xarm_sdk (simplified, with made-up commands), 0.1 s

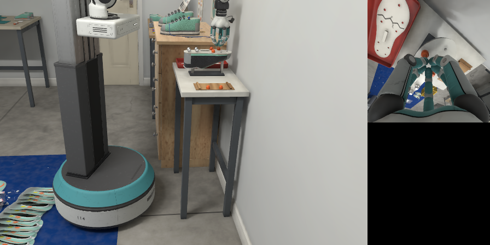R 601 311 993, 0 0 -100, 2 -100 0, 12, tips 0 -14 146, 13 -4 146, 8 11 146, -8 11 146, -13 -4 146. Camera 830 -1531 1379, -20 88 -43, 97 23 3
arm.set_servo_cartesian([601.3, 311.2, 993.0, -179.8, -0.1, 1.3])
arm.set_gripper_position(62)
arm.move_thumb(0.0, -13.8, 145.7)
arm.move_index(12.7, -4.0, 145.7)
arm.move_middle(7.7, 10.9, 145.9)
arm.move_ring(-8.4, 11.3, 145.7)
arm.move_little(-13.3, -4.1, 146.0)

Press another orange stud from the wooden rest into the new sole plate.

arm.set_servo_cartesian([601.1, 263.7, 997.2, -179.9, -0.1, 2.3])
arm.set_gripper_position(118)
arm.move_thumb(0.0, -18.8, 146.7)
arm.move_index(18.7, -6.0, 146.7)
arm.move_middle(11.7, 15.9, 146.9)
arm.move_ring(-11.4, 15.3, 146.7)
arm.move_little(-17.9, -5.9, 146.0)
